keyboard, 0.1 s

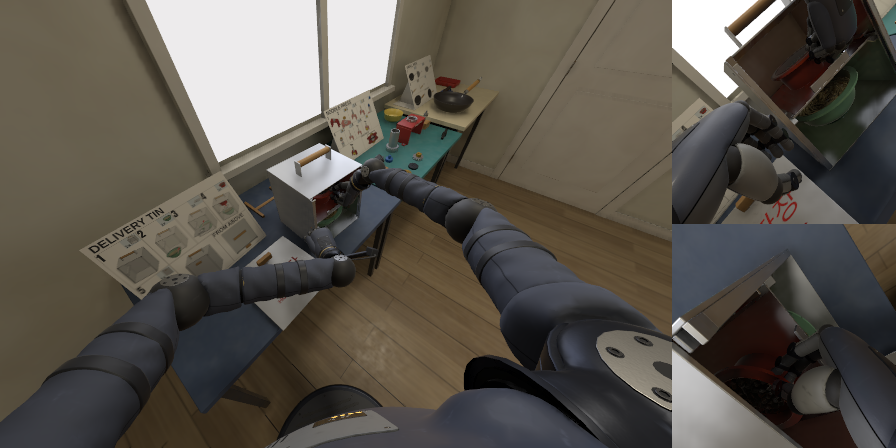R -14 546 660, -83 28 49, 26 96 -11, 0, tips 16 45 123, 25 59 126, 5 58 126, -10 43 56, -22 42 51. L -43 589 436, -16 90 40, 33 43 -84, 22, tips 15 -28 124, 21 -66 125, 4 -65 125, -13 -65 121, -27 -67 109. Base. Head -16 48. Camera 733, 0 74 67, 100 0 0

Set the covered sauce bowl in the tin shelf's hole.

R> thumb -1 -8 3 index 1 5 2 middle -1 5 2
